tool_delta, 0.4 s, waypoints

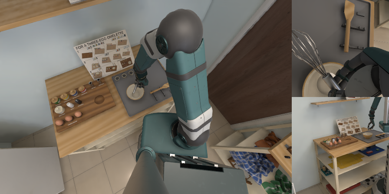R -63 708 401, -60 79 11, 78 61 -12, 10, tips 15 33 124, 21 58 125, 4 58 125. Base. Camera 1727, 0 92 39, 100 0 0

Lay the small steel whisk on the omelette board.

R500447532516498468490t500518493i499488496m500494498
